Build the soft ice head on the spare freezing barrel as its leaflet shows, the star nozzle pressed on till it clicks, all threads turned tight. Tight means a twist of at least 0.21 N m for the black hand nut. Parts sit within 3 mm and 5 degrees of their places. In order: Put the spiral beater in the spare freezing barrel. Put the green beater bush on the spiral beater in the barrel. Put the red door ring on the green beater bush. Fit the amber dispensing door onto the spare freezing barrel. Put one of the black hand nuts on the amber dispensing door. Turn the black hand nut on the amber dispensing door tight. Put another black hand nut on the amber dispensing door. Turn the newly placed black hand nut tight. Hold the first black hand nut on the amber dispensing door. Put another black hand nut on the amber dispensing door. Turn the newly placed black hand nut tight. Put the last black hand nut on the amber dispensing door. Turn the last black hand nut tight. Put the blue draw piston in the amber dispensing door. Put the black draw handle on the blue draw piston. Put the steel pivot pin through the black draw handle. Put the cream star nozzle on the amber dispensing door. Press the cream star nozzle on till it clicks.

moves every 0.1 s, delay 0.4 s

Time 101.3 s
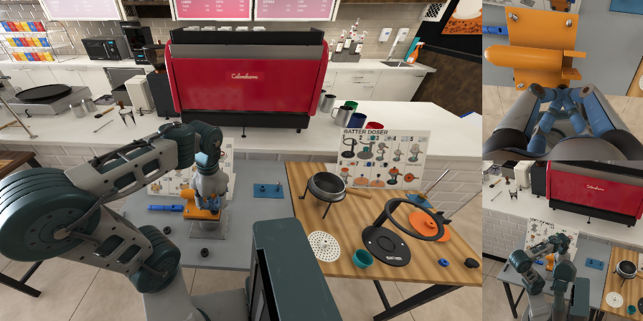C540 R477625345500600500579500439001t500490656i510500656m500510656r490500656e433553288 E402539

R500500500499446500500i497500499
R500500500500446500500m500497499r503500499e507504495
R500500500500446500500
R500500500500446500500t500502500r504500499
R499500500499446500500
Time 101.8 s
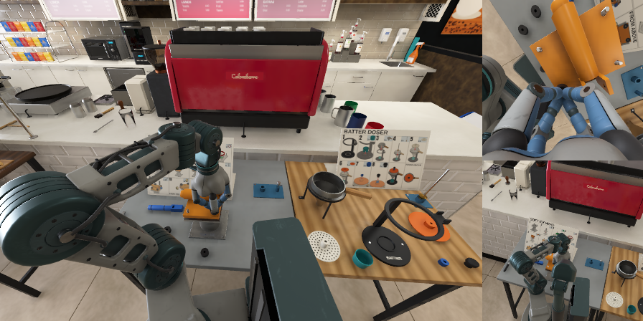C540 R477625345500600500594500533005t500488656i511500656m500512656r488500656e435554287 E402539

R500500499499446500500
R500500499500446500500t500502499
R500500500500446500500t500500501i500500501m500500501r499500501
R500500500500446500500e514503493
R500500500500446500500
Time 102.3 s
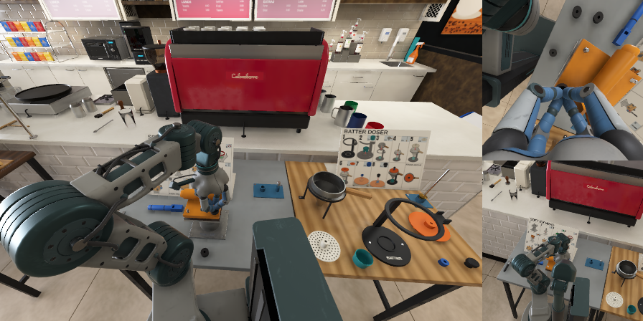C540 R477625345501600499513500599005t500488657i512500657m500512657r489500657e440556283 E402539

R501500500500446500500
R500500500499446500500t500501499r501500499
R500500500499446500500
R500500500500446500500
R500500500500446500500
